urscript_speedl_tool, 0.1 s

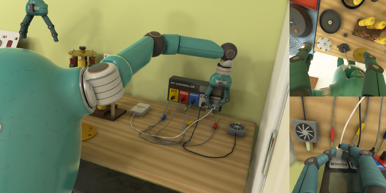R 326 425 1073, -5 100 6, -97 -7 23, 9, tips 0 -11 144, 12 14 146, -12 16 147. L -433 191 1152, 0 100 0, 98 0 -18, 126, tips 0 75 145, 12 -74 147, -12 -74 147. Base. Camera 1319, 2 35 94, 100 -6 0

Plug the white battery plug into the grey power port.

speedl(in_tool([0.004, -0.002, 0.000, 0.00, 0.00, 0.00]), a=5) # right
rq_move(255) # right
set_thumb([0.000, -0.035, 0.026]) # right
set_index([0.000, 0.025, 0.010]) # right
set_middle([0.000, 0.029, 0.011]) # right
speedl(in_tool([0.000, 0.000, 0.000, 0.00, 0.00, 0.00]), a=5) # left
rq_move(0) # left
set_thumb([0.000, 0.000, 0.000]) # left
set_index([0.000, 0.000, 0.000]) # left
set_middle([0.000, 0.000, 0.000]) # left
set_base([0.000, 0.000, 0.00])
